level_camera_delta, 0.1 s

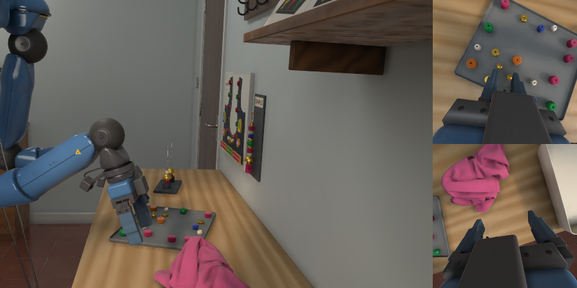R -152 351 888, 34 94 -1, -3 0 -100, 94. L -226 440 1394, 57 82 7, 11 1 -99, 30. Camera 515, 1 16 99, 100 -5 0

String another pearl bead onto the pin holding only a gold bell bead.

R500500500 L503505450499503500500
